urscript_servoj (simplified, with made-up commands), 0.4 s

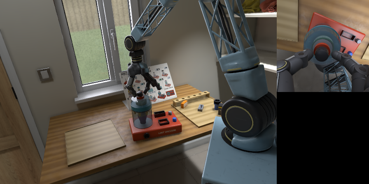R joints 29 17 7 113 -2 50 105, 584 -220 271, 1 0 -100, -58 -82 0, 43, tips 0 -35 176, 30 112 167, 0 31 178, -30 110 168. Torso joints 506. Base. Camera 119 649 699, 44 -80 -40, -89 -44 -10
servoj([0.5004, 0.2966, 0.1186, 1.9755, -0.0409, 0.8671, 1.8268])
rq_move(184)
set_thumb([0.000, -0.035, 0.176])
set_index([0.030, 0.112, 0.167])
set_middle([0.000, 0.031, 0.178])
set_ring([-0.030, 0.110, 0.168])
set_torso([0.506])
set_base([0.000, 0.000, 0.0000])

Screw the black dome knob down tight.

servoj([0.6282, 0.3058, 0.2697, 1.9726, -0.0986, 0.8740, 1.1508])
rq_move(185)
set_thumb([0.000, -0.034, 0.176])
set_index([0.030, 0.124, 0.157])
set_middle([0.000, 0.032, 0.178])
set_ring([-0.030, 0.124, 0.158])
set_base([0.000, 0.000, 0.0004])
